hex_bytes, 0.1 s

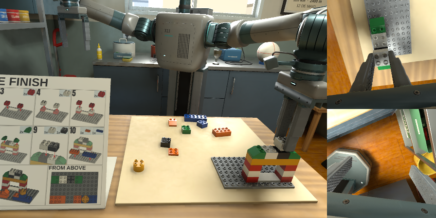R -402 128 991, 0 100 0, -90 0 44, 128. L 321 264 445, 0 100 0, -6 0 100, 31. Base. Camera 399, 2 39 92, 100 -5 0

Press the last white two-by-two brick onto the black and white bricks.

80080080080080080000080A808800800800800DB6800800800
